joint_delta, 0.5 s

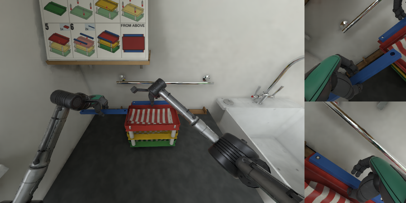R joints 56 7 -47 79 11 -77 43, 636 2 193, 13 2 -99, 99 3 13, 35, tips 15 22 124, 24 71 125, 7 72 126, -10 41 65, -22 40 58. L joints 21 26 -3 120 22 -87 15, 525 258 216, 14 -1 -99, -99 1 -14, 19, tips 15 -28 124, 24 -62 126, 6 -63 125, -10 -43 56, -22 -42 51. Torso joints 270. Base. Head 0 33. Camera 132 0 595, 78 0 -62, 0 -100 0

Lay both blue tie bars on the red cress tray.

R516497510513509472492499t500500500i500500500m500500500r500500501l501499501 L500500500500500500500485t503485496i498511496m500503499r500500500l500500500 B500500500
